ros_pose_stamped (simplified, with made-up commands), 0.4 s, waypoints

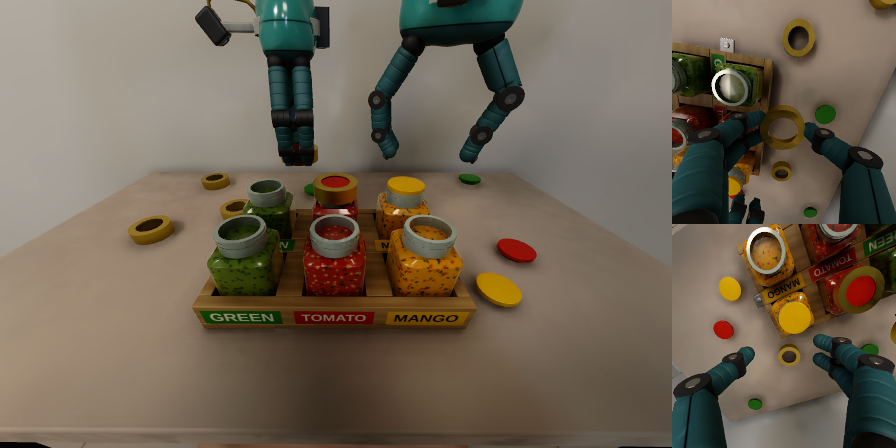R 448 -102 125, 1 -3 -100, 36 93 -2, 65, tips 0 -42 145, 12 40 146, -12 40 146. L 495 49 110, 0 0 -100, 99 11 0, 39, tips 0 28 144, 12 -27 146, -12 -28 146. Base. Head 0 35. Camera 196 0 194, 82 0 -57, 0 -100 0
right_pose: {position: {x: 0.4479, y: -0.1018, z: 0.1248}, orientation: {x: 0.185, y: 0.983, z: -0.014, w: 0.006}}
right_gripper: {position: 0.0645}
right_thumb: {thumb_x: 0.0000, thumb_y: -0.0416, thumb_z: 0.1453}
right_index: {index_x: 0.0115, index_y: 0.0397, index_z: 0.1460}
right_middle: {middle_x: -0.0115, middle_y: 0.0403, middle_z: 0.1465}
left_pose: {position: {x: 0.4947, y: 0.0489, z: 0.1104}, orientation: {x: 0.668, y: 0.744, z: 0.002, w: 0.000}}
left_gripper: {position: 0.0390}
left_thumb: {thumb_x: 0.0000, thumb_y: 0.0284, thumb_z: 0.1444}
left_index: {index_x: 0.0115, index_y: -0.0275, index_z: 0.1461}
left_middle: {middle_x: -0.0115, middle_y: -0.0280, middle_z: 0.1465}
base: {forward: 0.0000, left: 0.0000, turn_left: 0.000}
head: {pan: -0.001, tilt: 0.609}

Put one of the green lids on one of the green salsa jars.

right_pose: {position: {x: 0.5177, y: -0.1710, z: 0.1027}, orientation: {x: 0.188, y: 0.982, z: -0.006, w: 0.007}}
right_gripper: {position: 0.0653}
right_thumb: {thumb_x: 0.0000, thumb_y: -0.0419, thumb_z: 0.1453}
right_index: {index_x: 0.0115, index_y: 0.0396, index_z: 0.1460}
right_middle: {middle_x: -0.0115, middle_y: 0.0405, middle_z: 0.1465}
left_pose: {position: {x: 0.4647, y: -0.0357, z: 0.1371}, orientation: {x: 0.347, y: 0.938, z: -0.001, w: -0.001}}
left_gripper: {position: 0.0245}
left_thumb: {thumb_x: 0.0000, thumb_y: -0.0041, thumb_z: 0.1304}
left_index: {index_x: 0.0115, index_y: -0.0019, index_z: 0.1376}
left_middle: {middle_x: -0.0115, middle_y: -0.0025, middle_z: 0.1376}
